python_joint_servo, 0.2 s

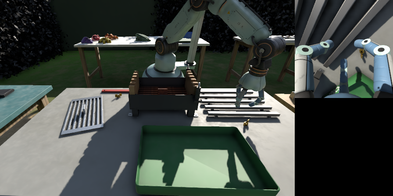R joints -27 33 83 0 62 28, 451 259 80, -15 2 -99, 99 -2 -15, 52, tips 0 -33 147, 30 17 147, -30 17 147. Torso joints 163. Base. Camera 996 -228 451, -86 8 -50, 10 99 -2
arm.servo_j([-0.469, 0.568, 1.450, -0.002, 1.074, 0.487])
arm.gripper.move(0.052)
arm.move_thumb(0.000, -0.033, 0.147)
arm.move_index(0.030, 0.017, 0.147)
arm.move_middle(-0.030, 0.017, 0.147)
torso.move(0.163)
base.move(0.000, 0.000, 0.000)

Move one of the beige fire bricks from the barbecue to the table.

arm.servo_j([-0.436, 0.420, 1.602, -0.020, 1.049, 0.185])
arm.gripper.move(0.051)
arm.move_index(0.029, 0.016, 0.147)
arm.move_middle(-0.029, 0.017, 0.147)
